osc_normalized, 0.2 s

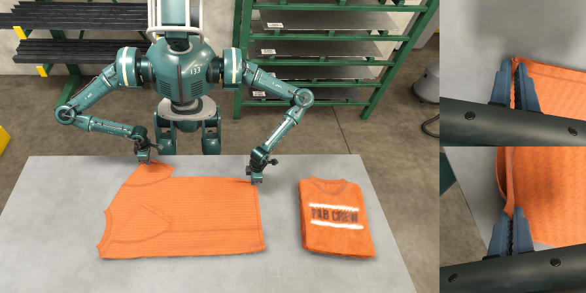R 228 -189 814, 0 1 -100, 100 1 0, 4. L 351 324 814, 1 0 -100, 100 1 1, 7. Base. Camera 1049 108 1974, -62 4 -79, 3 100 3

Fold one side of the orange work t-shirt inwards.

[-0.005, -0.005, 0.006, 0.000, 0.000, 0.000, 0.91, 0.000, 0.000, 0.000, 0.000, 0.000, 0.000, 0.87, 0.000, 0.000, 0.000]
